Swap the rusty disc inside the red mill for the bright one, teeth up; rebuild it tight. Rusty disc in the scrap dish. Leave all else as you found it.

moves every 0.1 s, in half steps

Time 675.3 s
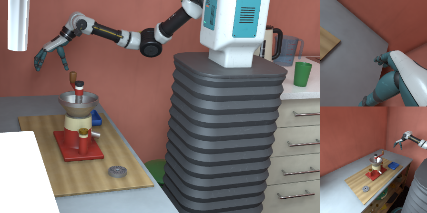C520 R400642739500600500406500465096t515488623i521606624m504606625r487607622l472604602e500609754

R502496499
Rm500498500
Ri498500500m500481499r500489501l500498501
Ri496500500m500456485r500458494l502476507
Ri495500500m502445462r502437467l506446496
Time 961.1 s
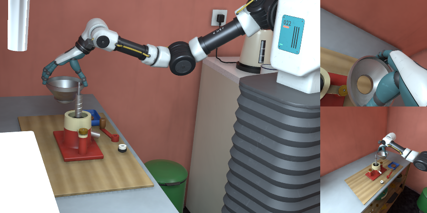C520 R427631659500600499400500495096t515475617i522616618m504618619r488615616l472608599e528605675

R532400447498492501500t498514505i498486505r500494503
R534402446497492499500
R535404444499490498500
R536408437499490498500t497513504r501492503
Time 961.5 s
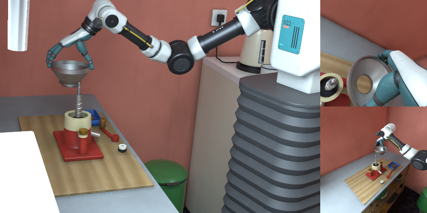C520 R433612649500600498401500489096t516475617i521616618m504618619r487615617l472608599e525602671

R539418433497490499500
R541444432498492501500
R540472435500494500500
R532508447499496498500
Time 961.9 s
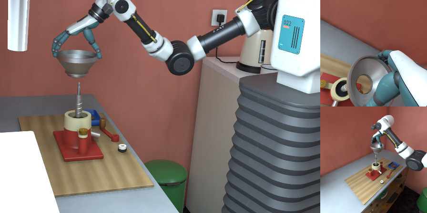C520 R441601635500600497401500484096t516476617i521617618m504618619r487615617l472608599e525601660

R522538465
R513570484500498500500
R505584496
R503590501t495512504r501491503
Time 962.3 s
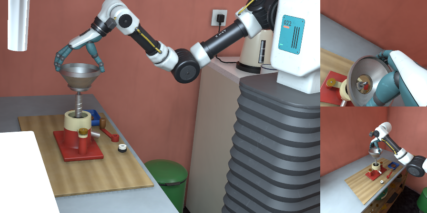C520 R443613631501600497402500482096t516476617i521617618m504618619r487615617l472608599e530608659

R503586501
R504564498
R504540498
R504516498
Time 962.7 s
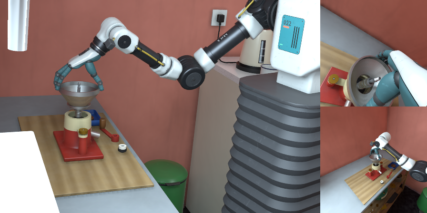C520 R443628631501600497402500482096t516475617i521616618m504618619r487615617l472608599e535614662

hold
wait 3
Rt495512504r502491503
R500494500
hold
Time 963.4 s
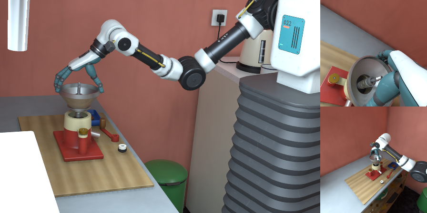C520 R443629631501600497402500482096t515475617i521616618m504618619r488615617l472608599e535614662

hold
hold
R504500498
R504506498
R504512498503500501500
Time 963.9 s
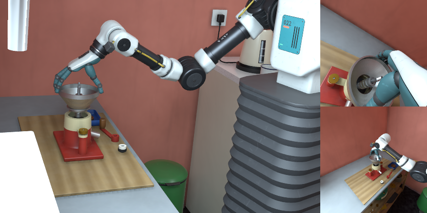C520 R443630631501600497402500482096t515475617i521616618m504618619r488615617l472608599e535614662

R502514499
R502516499
R502518499
R504516500
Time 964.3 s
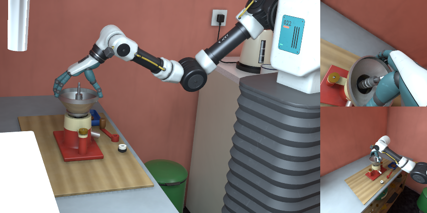C520 R443634631500600498402500482096t515475617i521616618m504618619r488615617l472608599e537615662

R504512500
R504506498
hold
R502498499
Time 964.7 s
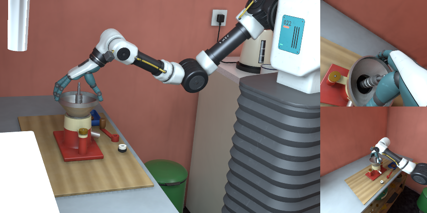C520 R443636631500600498402500482096t515475617i521616618m504618619r488615617l472608599e538616662

Rm502489503r501490504
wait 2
Rt497506503i499493503m501494502r501495502
Rt500501500i499500500m499500500r500500499
R504498498t501498498i500502498m500502498r500502498l500502498
Rt502497497i500504496m500504496r500504497l500504497
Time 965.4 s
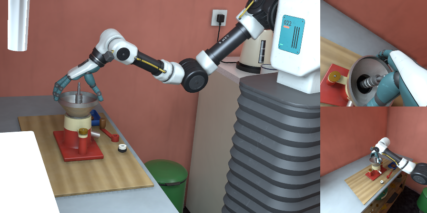C520 R443636631500600498402500482096t516473615i521619616m504620618r487617616l472608599e537616662

Rt499492494i500509492m500510491r500510492l499514488
Rt497489488i500513489m500512489r500514488l499512490
Rt498493491i500509492m500508492l498510490
Rt500497496i500504497m500503497r500506495l498506493
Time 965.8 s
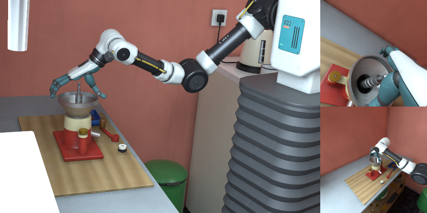C520 R443636631500600498402500482096t514463605i521630606m504631608r487631605l470622587e538616662

Rr500501499
hold
R503490501
R503478501
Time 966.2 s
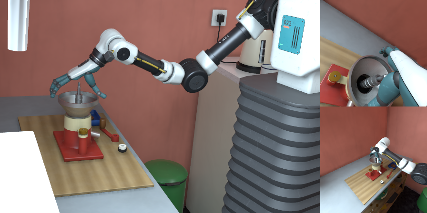C520 R443636631500600498402500482096t515463606i521630607m504631608r487631604l469625583e537616662

R502456499
R504432498
R504420498
R504422500
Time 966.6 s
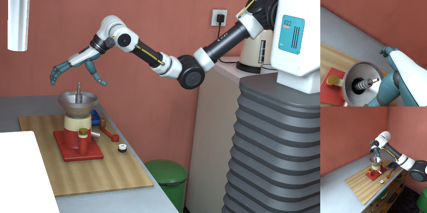C520 R443623631500600498402500482096t515463606i521630607m504631608r487631604l469625583e534613661

R503436501
R502456499
R504474498
hold
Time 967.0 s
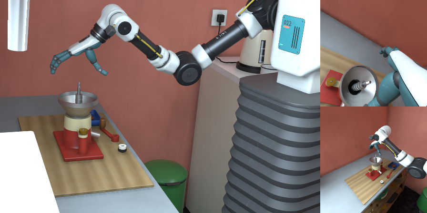C520 R443616631500600498402500482096t515463606i521630607m504631608r487631604l469625583e531609659

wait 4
R502498499
hold
hold
hold
Rt500501501i500498502
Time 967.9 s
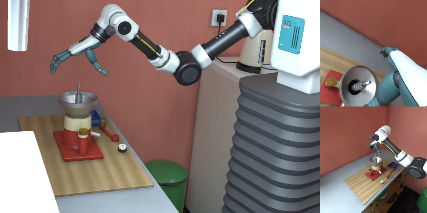C520 R443616631500600498402500482096t515463606i521630607m504631608r487631604l469625583e531609659

Rt500505506i501493507m501496504r500491505l500498502
Rt502512511i502486512m501489510r500456511l501483515
Rt502519513i502481513m502481514r501420488l506440519
Rt501519511i501482511m502480513r502424465l509420492
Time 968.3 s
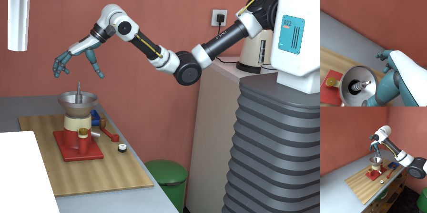C520 R443616631500600498402500482096t517478618i523614620m505617620r487566607l472585605e531609659

Rr503456456l508436460
Rl504472460
Rt498502501m500497501l501495481
Rl501500495
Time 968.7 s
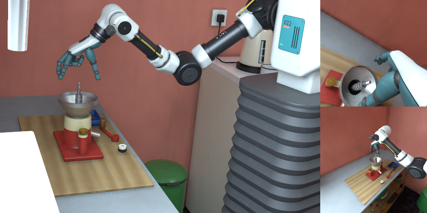C520 R443616631500600498402500482096t516487623i523606624m506607625r490540570l478539563e531609659

R509500505500504500500t499517501i500488501m500488500r500500496l501500497
R518508516501514502500t500512501m500488500
R531518532499524503500t500514501i500487500m500488500
R540524544499534503500i500489500m500488500
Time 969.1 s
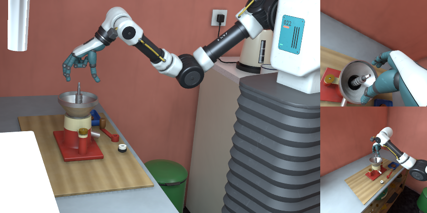C520 R447619635499600498400499493077t515501624i523592625m506593625r490540567l479539560e534612662

R548530551499540503500t500512500i500488500m500488500
R548532551500542504500t500507499i500488500m500488500
R547532549502540504500t500500498i500489500m500488500
R548534545501542502500t500508499i500495500m500495500
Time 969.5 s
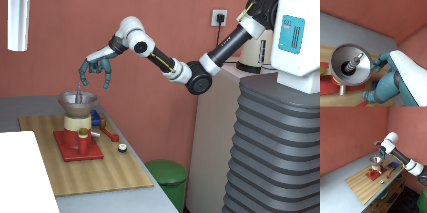C520 R456626646496600498403496522054t515509625i523577625m506578625r490540567l479539560e542620670

R546536541501542502500i500496500m500495500
R545538535501542502500t500505500i501500500m500499500
R544540531502540504500t500503499i500495499m500494499r500500499l500500499
R543542523502540504500t500503500i500499500m500499500
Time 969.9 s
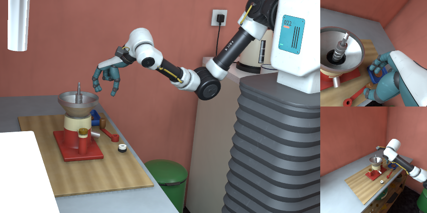C520 R464634653493600500413494549042t515517624i524574625m506574625r490540566l479539559e551626673

R542548512503542501500t501508499i500496499m500497499r500500499
R541552500503542501500t500502501i500501501m500501501
R537566491503538501500t500507499i500496499m500496499r500500499
R532584484503534503500t499498501i500502501m500501501r500500501l500500501
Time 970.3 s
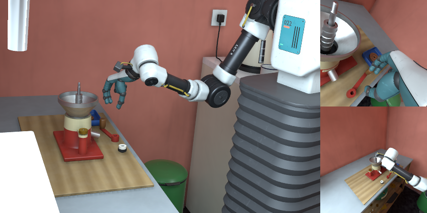C520 R471647653492600503430492571034t515523624i524572625m506572625r490540566l479539559e559630667

R523596483501528502500t500498500r500500501
R514598487501518502500
R508580494i500501500
R506556498500502500500r500500499
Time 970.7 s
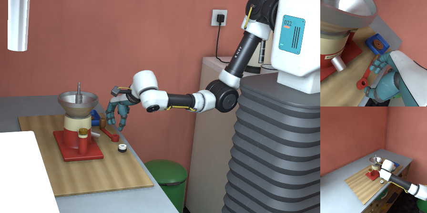C520 R474665651492600505438491578039t515520624i524574626m506574626r490540567l478539560e566633662

R502528499
R502510499
hold
hold
hold
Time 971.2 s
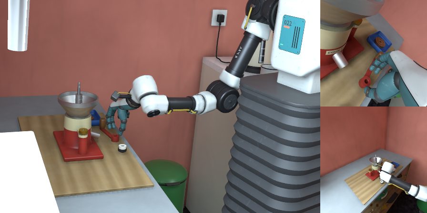C520 R474668651492600504438491578039t515520624i524574626m506574626r490540566l478539560e567633662

hold
hold
R500496500
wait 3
R501504497500502500500
R502512495501504502500
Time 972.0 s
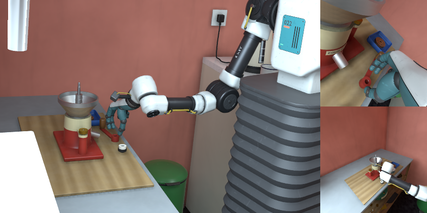C520 R474669651492600505439491579040t515520624i524574626m506574626r490540566l478539560e566633662

R504522494
R503524497500502500500
R504522498
R501516497
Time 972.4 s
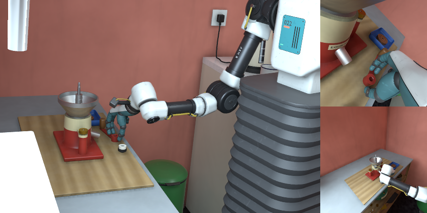C520 R474674651492600505440491580040t515520624i524574626m506574626r490540566l478539560e567633661

hold
R502500499
hold
Rt500512500i500487500m500487500
hold
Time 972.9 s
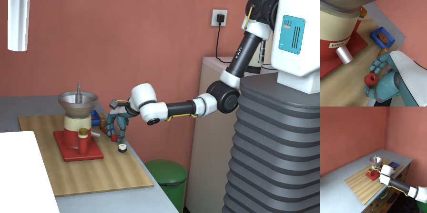C520 R474674651492600505440491580035t515522624i524572626m506572626r490540566l478539560e567633660

Rt500511500i500486499m500487499
Rt500499500
Rt501507498i499496499m500496498l501500499
Rt502516495i498494498m499494497r500500497l501500497
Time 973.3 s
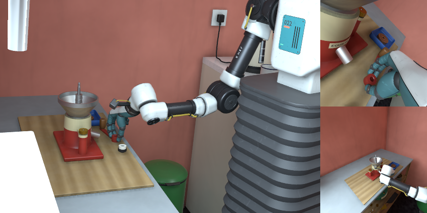C520 R474674651492600505440491580022t515525625i524562626m506562626r490540566l479539560e567633660

Rt502524492i498492497m499493496
Rt502522493r500500497l501500497
Ri499489497m500491497r500500497l501501497
hold
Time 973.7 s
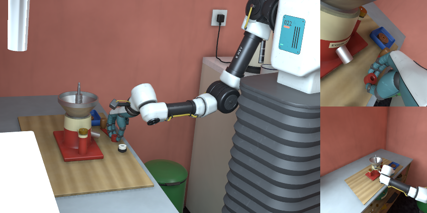C520 R474674651492600505440491580019t515528624i524563626m506562625r490540562l479539556e567633660

Rr500500497l500500498
Ri498489496m500491496r500501497l500500498
hold
R502494499r500501497l500501498
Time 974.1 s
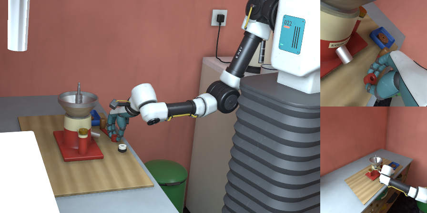C520 R474674651492600505440491580019t515528624i524562626m506562625r490540559l479540553e567633660

R502484499
R502466499
R499438498r500501499l500501499
R498412496
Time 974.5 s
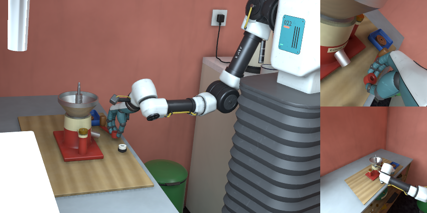C520 R474669651492600505440491580019t515528624i525563626m506562625r490541557l478541552e566633661

R496394495501502502500
R491388493502504499500r499501499
R483388490502506499500
R476390484500506500500
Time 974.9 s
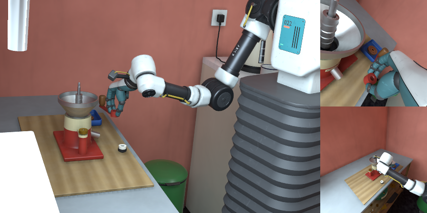C520 R472648649492600505442491581019t515528624i525563626m506562625r490542556l478541551e559630657

R465394478500508500500
R455400471502510499500
R446406466503512501500
R442414462501512502500
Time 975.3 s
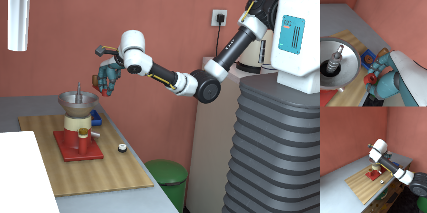C520 R463628644493600506448491585019t515528624i525563626m506562625r490542556l478541551e545620647

R435418460501514502500
R430428458501512502500
R432444459501510502500
R443462464501508502500
